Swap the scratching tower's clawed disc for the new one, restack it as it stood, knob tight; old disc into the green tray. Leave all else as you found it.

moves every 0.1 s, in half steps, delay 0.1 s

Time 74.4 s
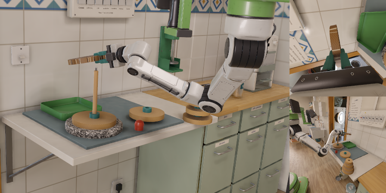C515 R451575670419527552525596489021e573596624

R435562561485482471500
R438568557485482471500
R442578550485482473500
R452582536488484478500
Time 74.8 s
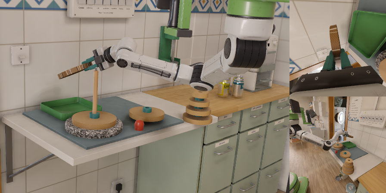C515 R435590684421551535548586482021e559573635

R462582525489488480500
R475570514492492485500
R484550506496494491500
R493530502500496494500
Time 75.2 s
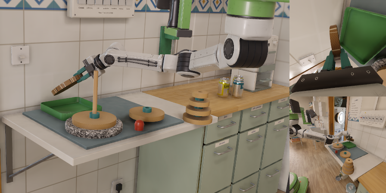C515 R428604688425562525559579481021e548567634

hold
hold
hold
hold
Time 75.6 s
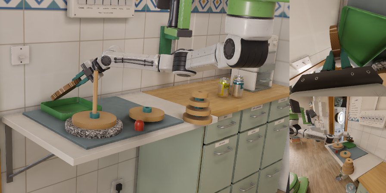C515 R427608689427564523561577482021e545567632

hold
R501512502498500499500
R501526502
R499538504498502499500
R499542504
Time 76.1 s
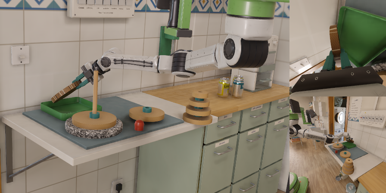C515 R427612689427565523561576480021e543568631

R498536501
R500526500498500499515
R500512500
hold
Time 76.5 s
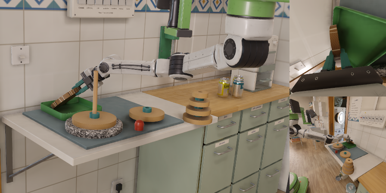C515 R427618690427565522561576479024e541570629

hold
hold
hold
R502500499500500500514
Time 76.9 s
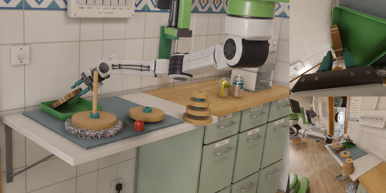C515 R427619690427565522562576479036e541570629

R507510498499500496500
R511522497498500491500
R516534494497500487500
R521542493496498484500
